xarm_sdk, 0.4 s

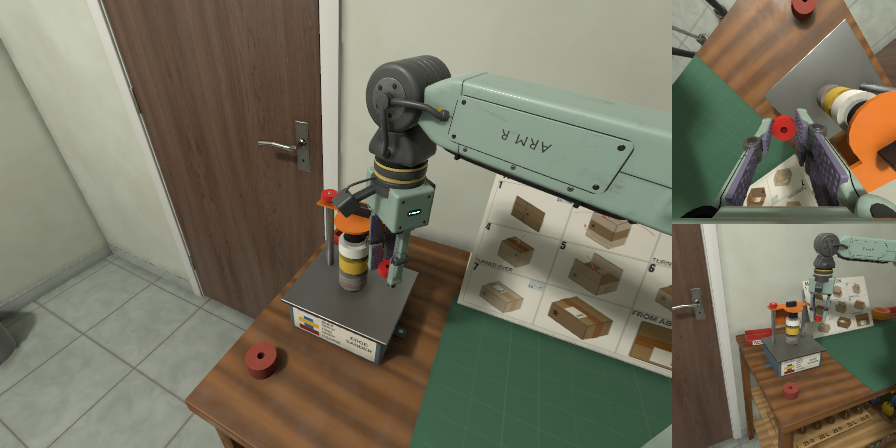R 599 91 215, 1 -1 -100, 74 67 0, 27. Base. Head 22 35. Camera 237 33 544, 76 30 -58, 37 -93 0
arm.set_servo_cartesian([599.0, 91.4, 214.7, -180.0, 0.6, 132.0])
arm.set_gripper_position(193)
base.move(0.0, 0.0, 0.0)
head.move(21.7, 35.4)

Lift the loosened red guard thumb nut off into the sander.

arm.set_servo_cartesian([579.6, 89.9, 122.4, -180.0, 0.2, 88.4])
arm.set_gripper_position(171)
base.move(-0.1, 0.0, 0.0)
head.move(21.6, 35.4)
